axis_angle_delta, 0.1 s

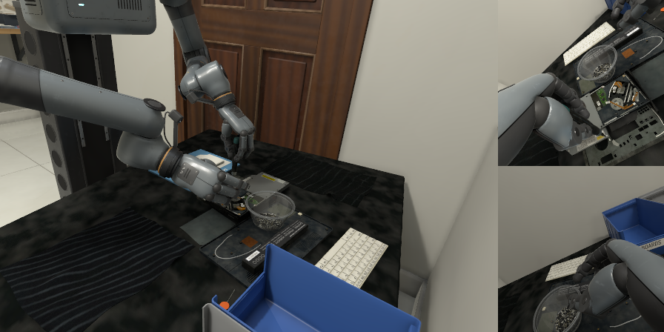R 546 -8 635, 30 81 -50, 94 -34 1, 9, tips 17 29 123, 25 64 125, 6 44 75, -13 40 67. L 413 149 616, -4 0 -100, -100 -7 4, 8, tips 16 -34 123, 25 -58 124, 6 -59 124, -14 -43 56. Base. Camera 883 -469 960, -50 74 -44, 81 59 7

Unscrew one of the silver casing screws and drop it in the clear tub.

right position: 0.0 0.0 -0.1; rotation: 0.59 0.80 0.13 0.1; gripper: 0.8; thumb: 0.0 0.0 0.0; index: 0.0 0.0 0.0; middle: 0.0 -0.1 0.0; ring: 0.0 0.1 0.0
left position: 0.2 0.2 0.1; rotation: -0.07 0.03 -1.00 28.2; gripper: 0.0; thumb: 0.6 -3.6 -1.8; index: -0.2 2.1 -1.1; middle: 0.0 1.9 -1.1; ring: 0.0 0.0 0.0
base: 0.0 0.0 0.0
